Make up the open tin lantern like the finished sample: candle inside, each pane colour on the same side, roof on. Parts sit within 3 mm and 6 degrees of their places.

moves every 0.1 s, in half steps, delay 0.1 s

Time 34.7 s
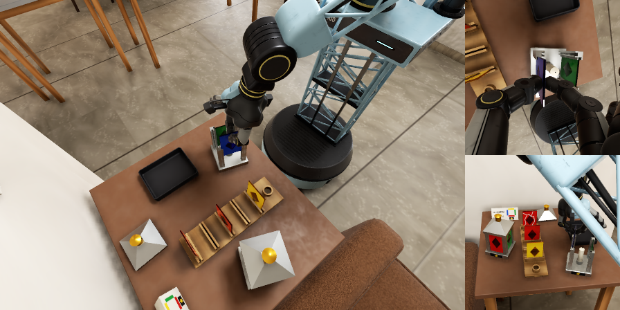C560 R494629342474596505471487595000t500489676i530611667m500511678r470617664e606496356

R500562500505500503500
R500546500505500503500
R499528502503500502500
R497516501502500501500
hold
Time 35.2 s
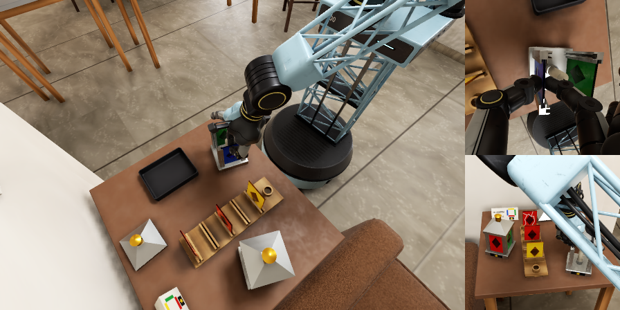C560 R495644342473596509471483594000t500488676i530611667m500511678r470617664e604506350

R499502502
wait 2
Rt500502500m500497499
Rt500501500m500501500
R499498502t500499500
R500492500m500501500
R500470500t500499500m500501500
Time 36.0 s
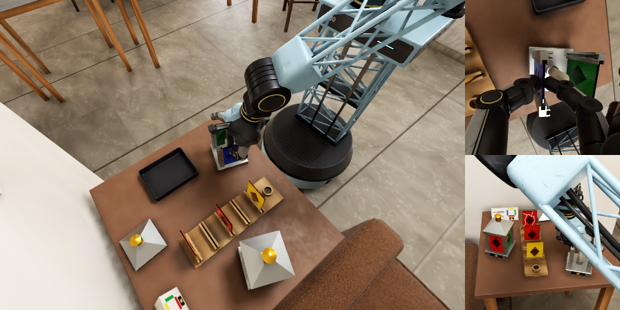C560 R494644342472596509471482594001t500487676i530611667m500512678r470617664e604507349

R500448500498504499500t500499499m500502500
R500448496491522492500t500495499i500501499m500505500
R504464486484540485500t500493500i500507495m500507500r500504497
R509480470481554481500i500509493m500505500r500506495
R519490455480560480500t500496500i500509494r500506495
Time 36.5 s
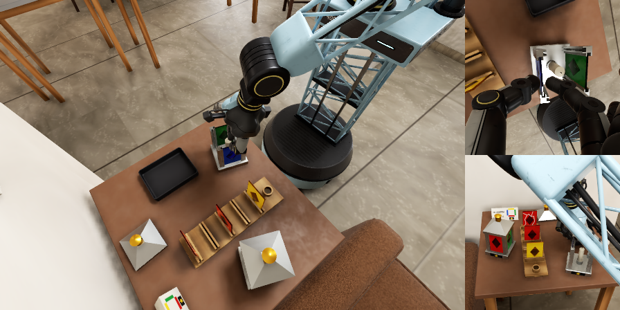C560 R495635341478597507484489598009t500483676i530612666m500516678r470618663e604502352

R529502433483562478500i500507495r500505496e486528484
R533510419485560476500i500505496e487536480
R534514417487560475500i500503497e481538481
R533514426488562474500r500502498e474532486
R530514431492562471500e468532487
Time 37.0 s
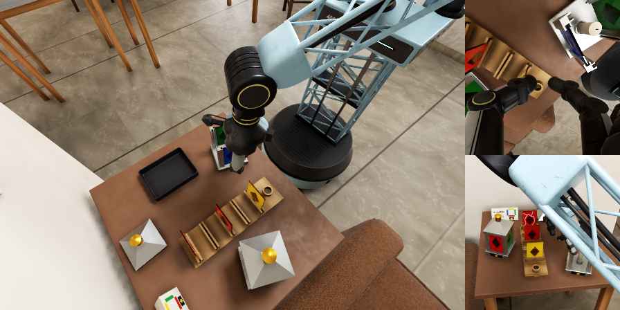C560 R503635324499600499538501593015t500480676i530623658m500518678r470623659e601508349

R527514432495558471500e467530488
R525514442497550475500r500503497e470528491
R518510457498538480500e475520494
R511506476498520489500e485510498
hold
